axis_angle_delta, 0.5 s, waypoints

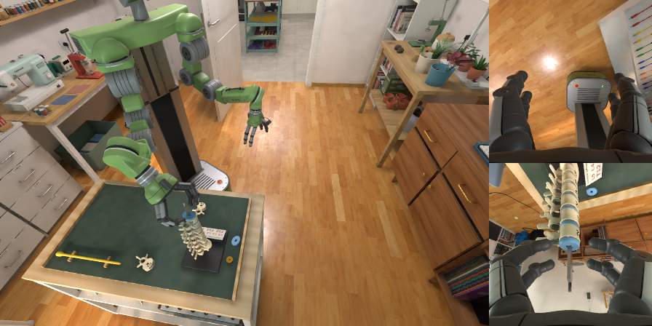R 671 -407 294, 63 14 -77, -24 97 -1, 51, tips 18 -34 133, 18 33 134, -18 33 133, -18 -33 134. L 469 195 93, 0 0 -100, 0 -100 0, 126, tips 18 74 147, 18 -74 147, -18 -74 147, -18 74 147. Base. Camera 1051 -551 877, -47 51 -72, 77 63 -6

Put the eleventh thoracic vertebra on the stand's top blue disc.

right position: -4.3 -0.8 6.0; rotation: 0.55 0.67 0.50 0.2; gripper: 5.4; thumb: 0.0 0.0 0.1; index: 0.0 0.2 0.1; middle: 0.0 0.2 0.1; ring: 0.0 -0.2 0.1
left position: -0.1 0.0 0.0; rotation: -0.56 -0.83 0.07 0.1
base: 0.0 0.0 0.0
